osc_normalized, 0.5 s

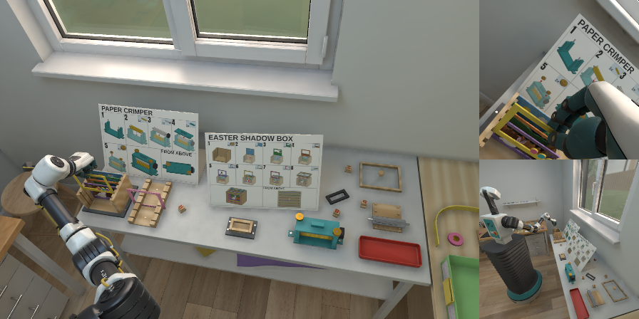R 665 -310 211, 6 -6 -100, 62 -78 8, 0, tips 15 41 125, 23 53 125, 7 52 126, -10 43 56, -22 42 51. Base. Camera -317 -238 1202, 50 -39 -78, -68 -73 -7

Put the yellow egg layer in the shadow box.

[-0.002, 0.002, -0.049, -0.006, -0.006, -0.007, 0.99, 0.000, 0.000, 0.000, 0.000, 0.000, 0.000, 0.000, 0.000, 0.000, 0.000, 0.000, 0.000, 0.000, 0.000, 0.000, 0.000, 0.000, 0.000]
